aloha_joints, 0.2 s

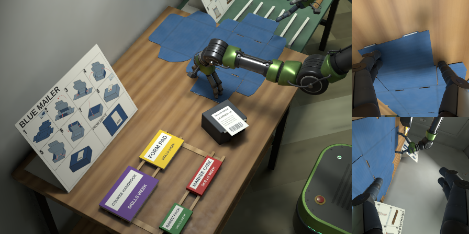R joints 23 2 97 48 -82 -98, 562 -188 149, 42 91 -4, -30 18 94, 119, tips 0 -69 146, 12 67 147, -12 67 147. L joints 5 31 59 23 -59 150, 699 223 16, -7 -8 -99, 93 -36 -3, 120, tips 0 69 145, 12 -68 147, -12 -67 147. Torso joints 616. Base. Camera 111 1471 1444, 32 -56 -76, -87 -50 0
[0.081, 0.542, 1.038, 0.403, -1.028, 2.624, 0.95, 0.000, 0.069, 0.145, 0.012, -0.068, 0.147, -0.012, -0.067, 0.147, 0.406, 0.043, 1.691, 0.840, -1.430, -1.704, 0.94, 0.000, -0.069, 0.146, 0.012, 0.067, 0.147, -0.012, 0.067, 0.147, 0.616, 0.000, 0.000, 0.000]

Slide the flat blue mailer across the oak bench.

[0.076, 0.533, 1.039, 0.410, -1.028, 2.622, 0.83, 0.000, 0.068, 0.146, 0.012, -0.063, 0.148, -0.012, -0.067, 0.146, 0.406, 0.044, 1.690, 0.841, -1.430, -1.704, 0.94, 0.000, -0.069, 0.145, 0.012, 0.068, 0.146, -0.012, 0.068, 0.146, 0.616, 0.000, 0.000, 0.000]
